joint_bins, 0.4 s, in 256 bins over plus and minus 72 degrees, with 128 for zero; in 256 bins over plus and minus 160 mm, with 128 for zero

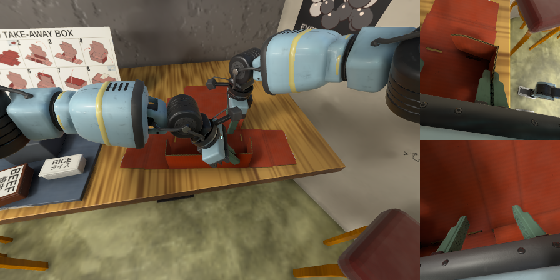R joints 138 8 -127 63 -58 59 -48, 656 -69 45, 9 11 -99, 100 1 9, 77. L joints 124 21 -102 100 -85 41 -14, 494 -71 51, 2 -60 -80, -100 -2 -1, 3. Torso joints 288. Base. Head 0 50. Camera 226 0 454, 64 0 -77, 0 -100 0

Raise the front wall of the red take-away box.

125 126 130 121 118 134 128 226 127 128 128 128 128 128 128 1 130 128 128 128 128 128
